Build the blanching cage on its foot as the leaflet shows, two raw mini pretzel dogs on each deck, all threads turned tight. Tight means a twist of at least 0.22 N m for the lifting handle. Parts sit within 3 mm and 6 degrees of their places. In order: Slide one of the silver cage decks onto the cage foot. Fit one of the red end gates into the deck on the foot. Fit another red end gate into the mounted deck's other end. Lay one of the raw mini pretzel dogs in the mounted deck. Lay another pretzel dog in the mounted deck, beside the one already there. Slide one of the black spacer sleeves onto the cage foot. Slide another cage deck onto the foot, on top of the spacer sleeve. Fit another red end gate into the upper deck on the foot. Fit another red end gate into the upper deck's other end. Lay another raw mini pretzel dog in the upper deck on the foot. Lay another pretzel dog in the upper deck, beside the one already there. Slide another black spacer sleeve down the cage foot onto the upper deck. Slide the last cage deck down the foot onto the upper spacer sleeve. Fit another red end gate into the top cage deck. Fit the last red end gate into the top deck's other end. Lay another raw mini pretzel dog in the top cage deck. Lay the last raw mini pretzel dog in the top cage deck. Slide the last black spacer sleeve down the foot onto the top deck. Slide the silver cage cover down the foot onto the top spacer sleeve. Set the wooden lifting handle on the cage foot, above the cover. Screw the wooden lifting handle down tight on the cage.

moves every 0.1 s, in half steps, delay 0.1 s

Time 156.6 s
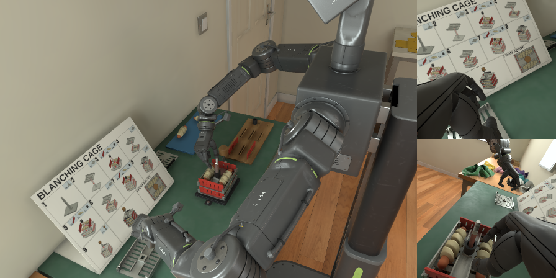C536 R494685473532592477442500419020t513517605i513562606m505537561r492535552l481534548e549616536 L449692400514592537588506453019t514482591i514439592m505463562r492466555l482467550e504616321

R525466643497584510500e630454574 L435540397501482490500
R542474638497586510500r500500502l500500501e635450563 L442536408501484492500
R552480630499586510500t500501500r500499502l501499502 L452532421
R558486620499582510500e620442537 L470522450501494498500
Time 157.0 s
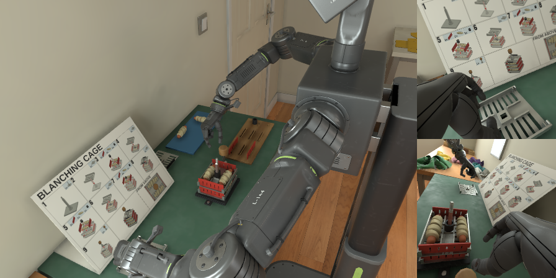C536 R497680494513593465412495453020t513517605i513562606m505537562r492534554l481534549e568609548 L439698384516591539592501462019t514482591i514439592m505463562r492466555l482467550e504616322

R559490610499576510500e618460524 L486512472
R563494603499572508500e634500514 L497504491500498500500
R569498606501572509500e651532503
R570504609502570507500e641536493
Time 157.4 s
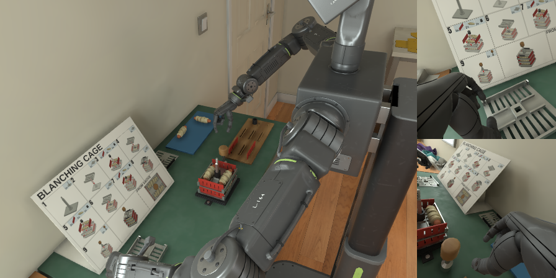C536 R505679512494593464401490493019t513517605i513562606m505537562r492534555l482533550e588602553 L435700379516590540593500463019t514482591i514439592m505463562r492466555l482467550e504619323

R561506604504560508500
R546506580504544506500
R526504548
R512502523
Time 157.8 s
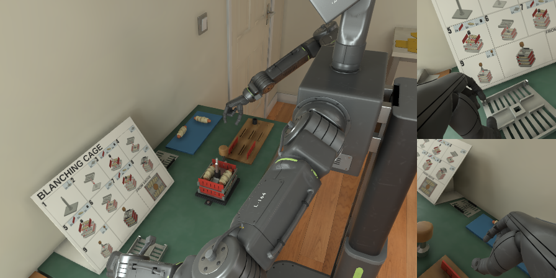C536 R514680527480593469404487523019t513517605i513562606m505537562r492534555l482533550e608607552 L436700379516591540593500464019t514482591i514439592m505463562r492466555l482467550e504619323

hold
hold
hold
L503498499
hold
